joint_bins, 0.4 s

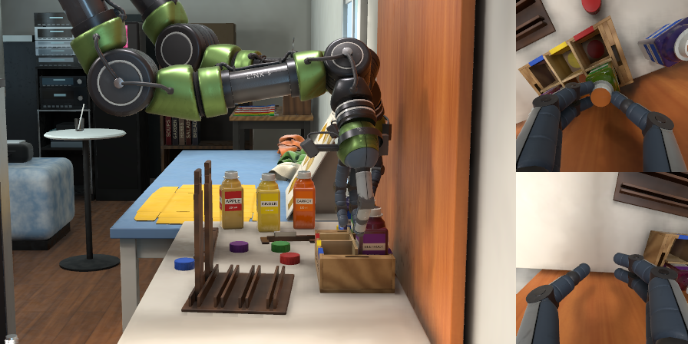R joints -2 19 81 -35 -92 -103, 595 -258 160, -1 7 -100, -19 98 7, 32, tips 0 -25 145, 12 24 147, -12 24 146. L joints -21 32 57 -35 -84 -98, 647 59 147, -4 -7 -100, 51 86 -8, 20, tips 0 19 144, 12 -18 147, -12 -18 147. Torso joints 771. Base. Camera 475 -1487 425, -2 99 -15, 100 2 0

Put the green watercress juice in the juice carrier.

128 128 128 128 128 128 64 128 128 128 128 128 128 128 128 128 128 128 125 128 130 130 10 128 128 128 128 128 128 128 128 128 128 128 128 128
